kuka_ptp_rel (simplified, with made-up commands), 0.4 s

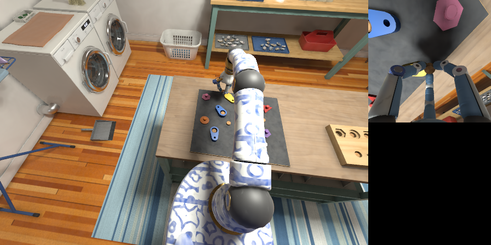R joints 0 69 -2 46 2 64 -6, 699 -2 57, 1 0 -100, 100 8 1, 19, tips 0 -17 146, 15 9 146, -16 9 146. Torso joints 543. Base. Camera 8 159 777, 52 6 -85, 12 -99 0

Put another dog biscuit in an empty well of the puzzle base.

PTP_REL {A1 8.15, A2 -8.12, A3 0.19, A4 14.99, A5 -0.07, A6 -7.07, A7 -8.07}
GRIP(4.7)
